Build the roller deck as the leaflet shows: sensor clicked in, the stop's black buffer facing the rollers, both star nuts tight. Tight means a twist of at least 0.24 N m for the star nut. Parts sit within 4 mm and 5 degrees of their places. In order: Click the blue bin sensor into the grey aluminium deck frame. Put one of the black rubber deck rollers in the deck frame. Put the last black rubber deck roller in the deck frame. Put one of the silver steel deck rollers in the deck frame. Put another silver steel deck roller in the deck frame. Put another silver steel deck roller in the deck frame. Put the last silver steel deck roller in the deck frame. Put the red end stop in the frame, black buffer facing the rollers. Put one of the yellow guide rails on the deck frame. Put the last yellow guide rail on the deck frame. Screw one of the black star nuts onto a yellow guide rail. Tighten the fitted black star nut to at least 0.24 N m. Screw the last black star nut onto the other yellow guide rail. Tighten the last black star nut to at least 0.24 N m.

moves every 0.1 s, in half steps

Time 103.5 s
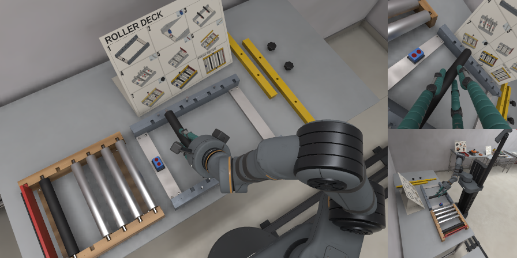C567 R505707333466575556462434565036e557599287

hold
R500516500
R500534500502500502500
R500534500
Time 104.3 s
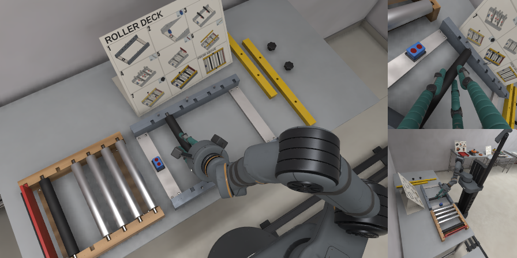C567 R505716334465575557462433564036e552606287

R500502500
hold
hold
R500500500500500500510
R500500500500500500507
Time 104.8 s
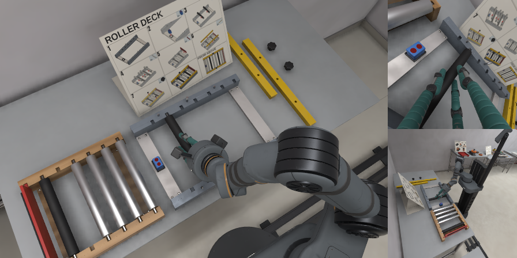C567 R505716334465574557462433564037e552606287

hold
hold
hold
hold
R502472500
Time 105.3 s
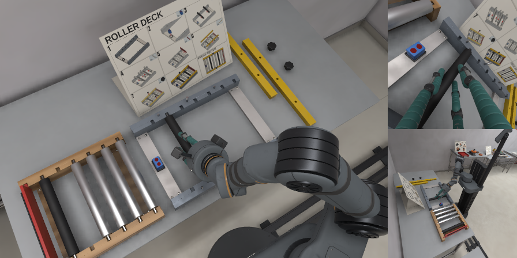C567 R505716334465575557462433564043e552606287

R497444496
R473438484
R445444468500500500497
R423466457
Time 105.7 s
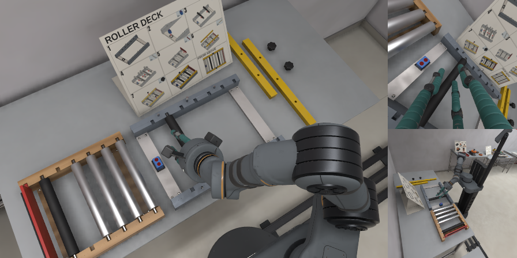C567 R497703329464575556462434564041e554597285

R412484450
R409494447502502500500
R409496447
R411498446
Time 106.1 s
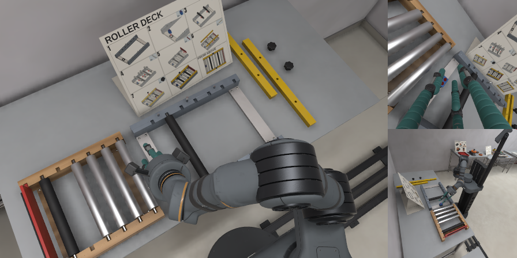C567 R478702317466575557462434565040e540599279

R411498446
R409498447
R409498447e439526469
R409498447
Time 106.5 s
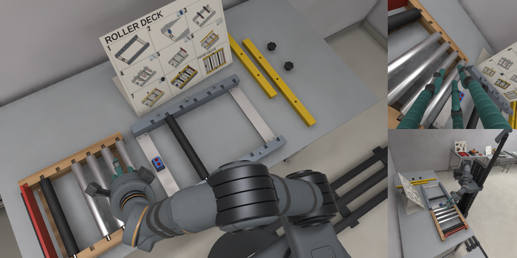C567 R458701305466575557462434565040e525603272

R414498448
R412498448
R409498447
R409498447
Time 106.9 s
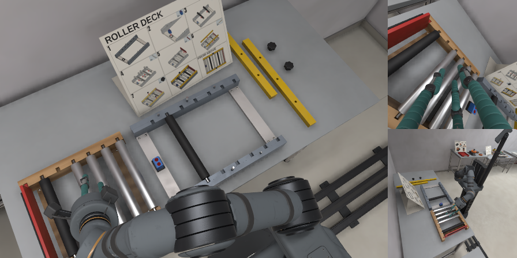C567 R438701293466575557462434565040e510609264

R411500446
R411504446
R414510450
R429530460e444556466
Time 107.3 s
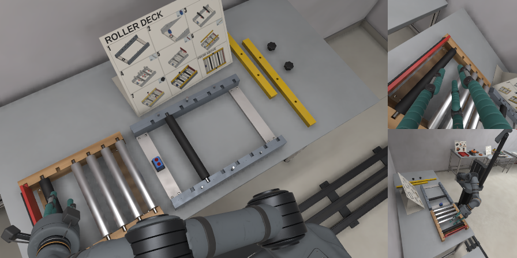C567 R419703281466575557462434565040e495617254

R449550471e462558477
R474554488
R492548497
R500534500
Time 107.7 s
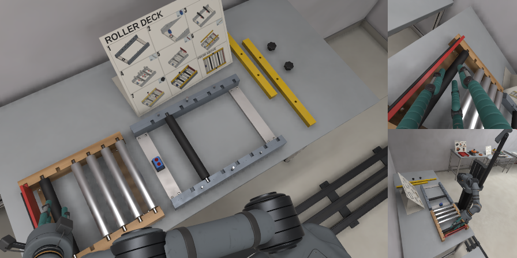C567 R414714278466575557462433564040e488628250

R502520502
R502512502
hold
hold
hold
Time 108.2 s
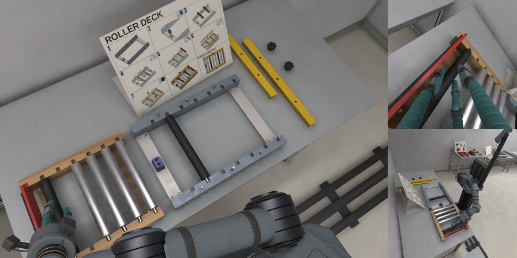C567 R414716278465574557462433564040e488629251

R500500500500500500494
hold
hold
hold
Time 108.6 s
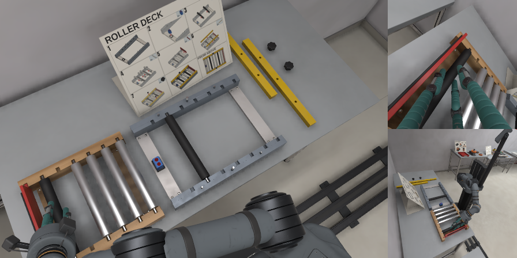C567 R414716278465574557462433564036e488630251

R500484502500500500464
R505456503
R524442515
R560452534
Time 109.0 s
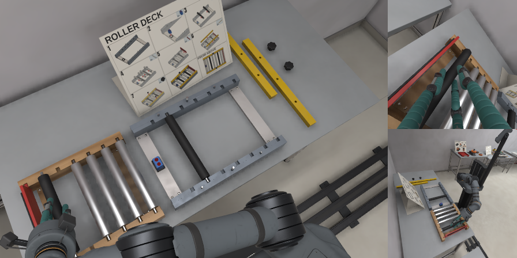C567 R418708281465574557462433564035e491623252

R584468550
R593482557e569458546
R593492557
R593498555
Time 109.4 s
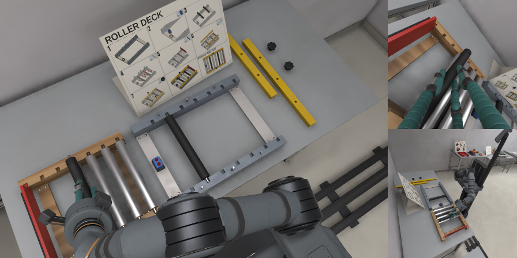C567 R438705293464574557463433564035e506613262

R593498553
R593498555
R595498557
R595498555
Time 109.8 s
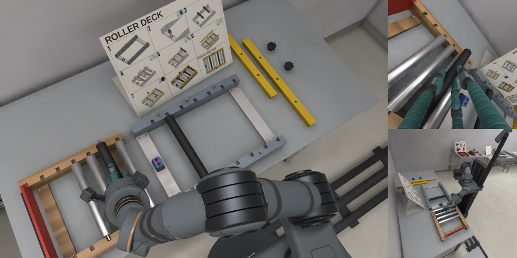C567 R459704305464574557463433564035e521606270

R595496555
R593496555
R593498555
R593498555
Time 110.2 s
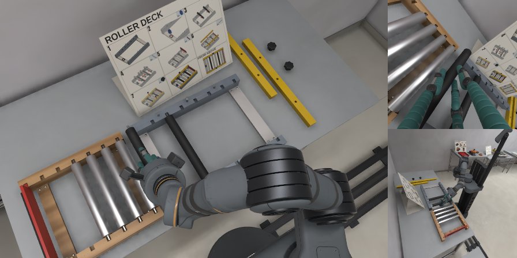C567 R479704318464574557463433564035e536601278

R593498555e575486529
R593498555500500498500
R593496553
R593498555
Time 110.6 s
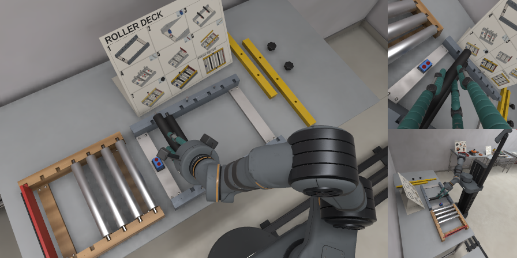C567 R499703330464574557462433564035e553598284

R593498555500502498500
R595496555
R595498555
R593498555
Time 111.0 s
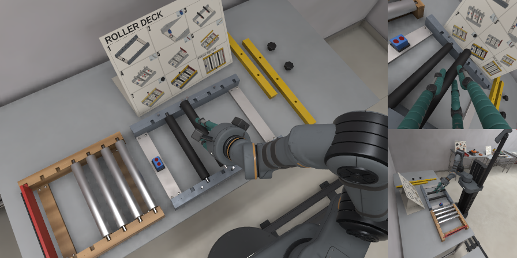C567 R520703343465575557462433564035e569596289

R591498553500500500505
R588500552
R575504544
R553510531500500500507
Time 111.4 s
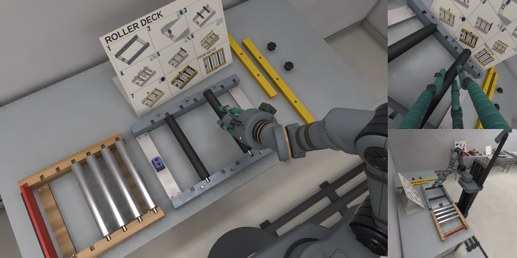C567 R538704353465575557462433564036e583596293

R531514518
R511516506
R502512502
R500506500
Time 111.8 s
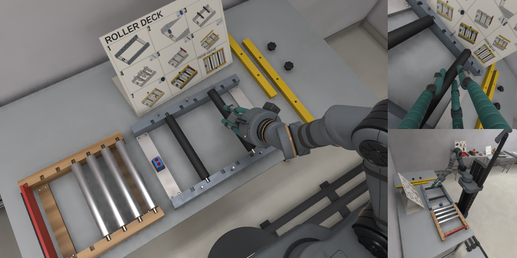C567 R540707355465575557462433564036e584599296

hold
hold
R500516498502500500500
R500532500
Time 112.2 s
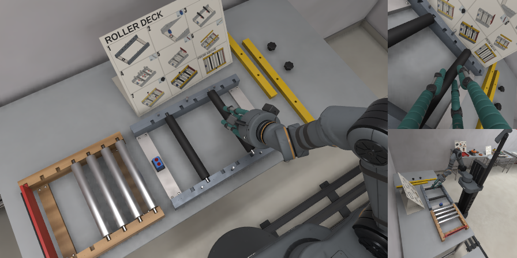C567 R540710355465574557462433564036e582600296

R502532500
R502524500
R502516498
R500512500
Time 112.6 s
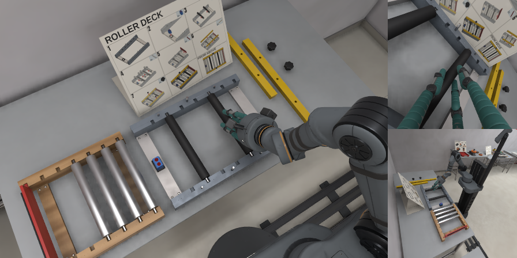C567 R540715355465574557462433564036e579604300

R500506500
R500502500
hold
hold
R500498498500500500510
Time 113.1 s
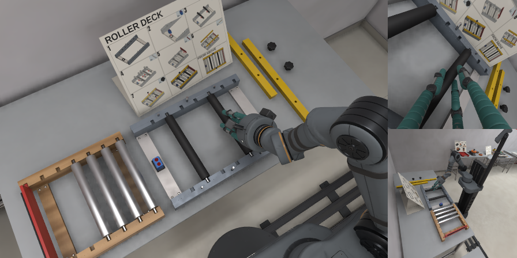C567 R540716355465574557462433564036e579605300

R500498498500500500507
hold
hold
hold
hold
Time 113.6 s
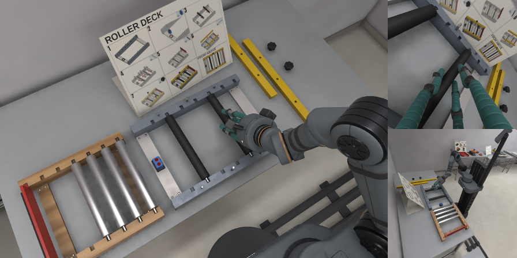C567 R540716355465574557462433564043e579605300

R500470500
R495442497
R473436482
R442446466500502500497
